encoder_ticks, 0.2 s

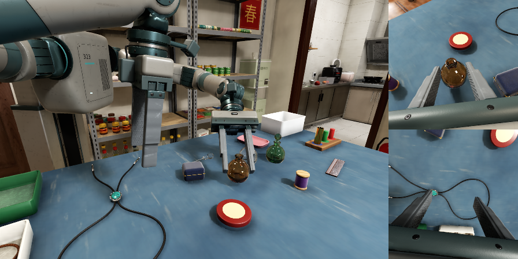R joints 94 70 -80 114 99 -110 -169, 476 -446 141, -12 -7 -99, 56 -83 -1, 88. L joints 79 -5 -88 62 102 -38 150, 672 -330 47, 7 -79 -61, -100 -9 0, 53. Torso joints 592. Camera 615 -776 299, -11 94 -33, 99 12 0
3115,2847,1143,3344,3171,799,128,88,2945,1997,1051,2756,3206,1611,3758,53,592

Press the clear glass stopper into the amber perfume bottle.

3110,2800,1141,3341,3170,803,166,48,2996,2011,1072,2784,3216,1577,3795,40,593
